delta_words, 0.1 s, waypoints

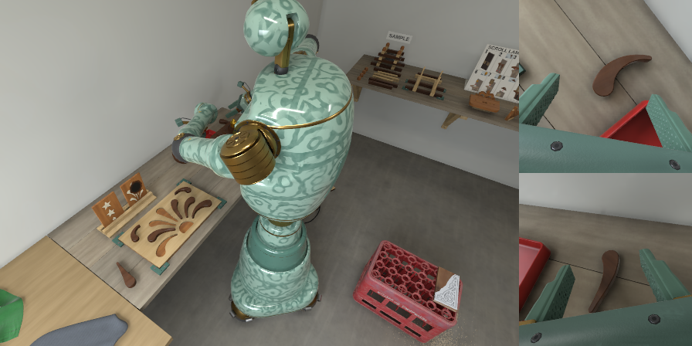R -130 789 1241, -80 60 7, 8 0 100, 74. L -299 795 933, -51 86 -8, -15 1 99, 98. Base. Camera 1667, 2 71 71, 100 -3 0

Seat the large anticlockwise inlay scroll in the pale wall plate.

R right 4 down 4 away 2 tipaway 0 L right 0 cw 1 tipleft 1 B500500500
